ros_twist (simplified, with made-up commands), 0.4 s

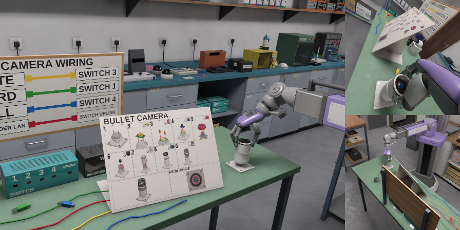R 621 -215 102, -1 1 -100, 82 57 0, 49, tips 15 14 122, 24 78 123, 6 78 123, -8 29 66, -17 31 57. Base. Camera 300 890 604, 47 -81 -35, -85 -53 8

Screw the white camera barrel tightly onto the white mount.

twist: {linear: {x: -0.002, y: -0.004, z: -0.001}, angular: {x: 0.01, y: 0.00, z: -2.00}}
gripper: {position: 0.034}
thumb: {thumb_x: 0.000, thumb_y: 0.000, thumb_z: 0.000}
index: {index_x: 0.000, index_y: 0.000, index_z: 0.000}
middle: {middle_x: 0.000, middle_y: 0.000, middle_z: 0.000}
ring: {ring_x: 0.000, ring_y: -0.001, ring_z: -0.002}
little: {little_x: 0.000, little_y: 0.000, little_z: 0.000}
cmd_vel: {linear: {x: 0.000, y: 0.000}, angular: {z: 0.000}}
